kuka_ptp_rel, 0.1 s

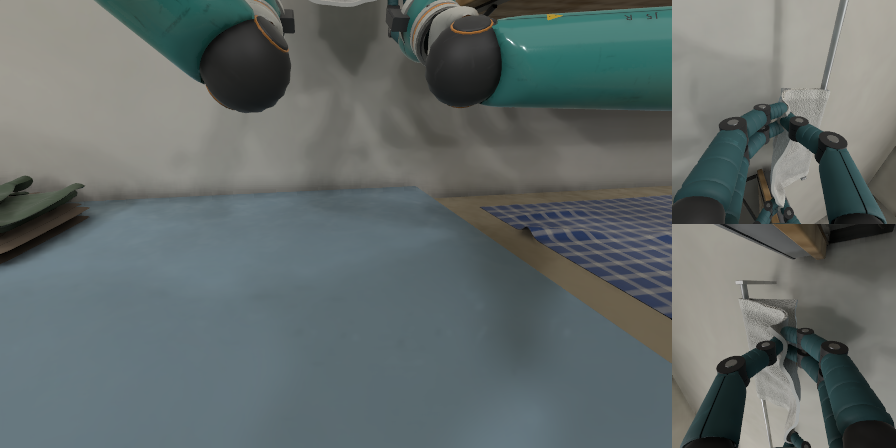R joints 75 55 -56 102 -47 -65 -76, 700 -184 1110, 89 -2 45, 45 0 -89, 0, tips 0 -6 146, 12 4 147, -12 5 147. L joints 125 30 -120 90 -10 -95 -46, 695 12 1103, 90 -2 43, -43 1 90, 0, tips 0 3 146, 12 -5 147, -12 -6 147. Torso joints 415. Base. Head -8 23. Camera 192 -14 982, 91 -14 -39, -15 -99 0

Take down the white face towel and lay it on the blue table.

R: PTP_REL {A1 0.31, A2 0.74, A3 0.58, A4 2.86, A5 3.92, A6 -1.45, A7 -2.92}
L: PTP_REL {A1 1.06, A2 1.39, A3 1.00, A4 2.99, A5 1.94, A6 0.21, A7 -0.94}
